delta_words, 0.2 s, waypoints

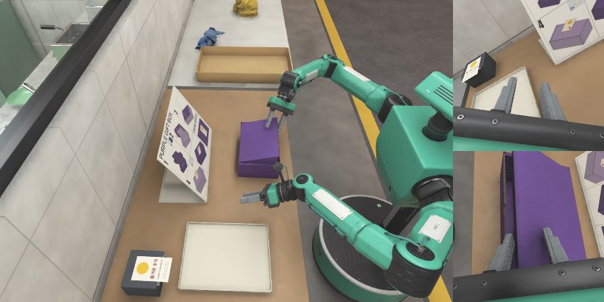R 193 899 978, -35 73 -59, -90 -43 0, 45. L 53 887 599, -93 37 6, 29 60 75, 36. Base. Camera 1801, -1 73 68, 100 1 0

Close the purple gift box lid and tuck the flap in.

R right 2 down 1 tipright 9 open 3 L left 30 down 7 near 35 tipnear 7 cw 3 open 3 B500500500
